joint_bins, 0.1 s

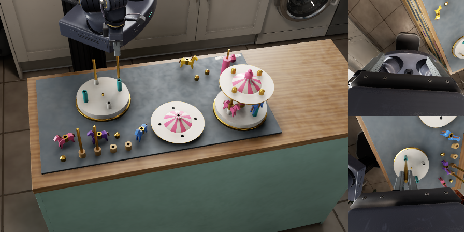R joints 64 -8 30 108 -14 68 -61, 291 -427 243, 0 -1 -100, 50 -86 1, 9. L joints -54 9 -7 84 -13 102 46, 304 55 423, 0 0 -100, 0 -100 0, 110. Torso joints 583. Base. Camera 919 -1418 1276, -24 60 -76, 90 42 6

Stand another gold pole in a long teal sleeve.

128 129 128 128 128 127 128 0 128 128 128 128 128 128 128 255 128 128 128 128
